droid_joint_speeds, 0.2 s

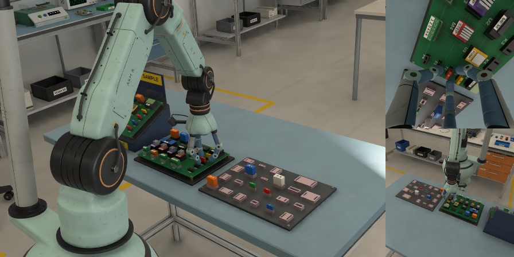R joints -16 30 109 -3 36 18, 434 128 36, -3 -1 -100, 100 0 -3, 29, tips 0 -23 146, 19 11 146, -19 12 147. Torso joints 286. Base. Camera -464 -789 740, 62 66 -43, 69 -71 -9

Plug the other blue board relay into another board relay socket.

[0.01, -0.08, -0.01, 0.01, 0.09, -0.02, 0.79, 0.000, 0.000, 0.000, 0.000, 0.000, 0.000, 0.000, 0.000, 0.000, 0.000, 0.000, 0.000, 0.00]
